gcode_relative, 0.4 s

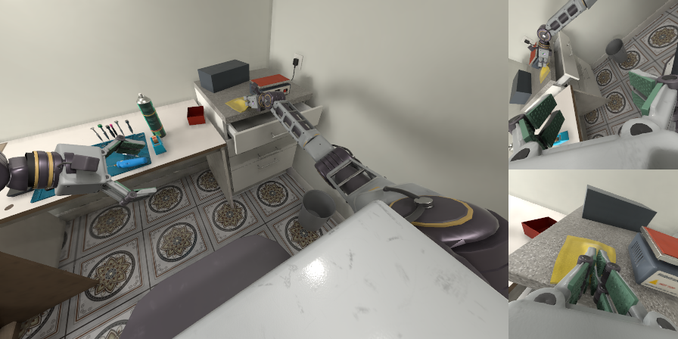R 892 -463 917, 93 7 -37, 8 -100 0, 4. L 478 49 1028, 22 -76 -62, -90 10 -43, 112. Camera 96 -41 1339, 59 -34 -73, -50 -87 0

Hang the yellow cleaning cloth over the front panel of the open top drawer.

T1 G91 G1 X-1.5 Y0.0 Z2.8 A0.0 B0.0 C0.0 S0.0
T2 G91 G1 X0.1 Y-0.2 Z0.0
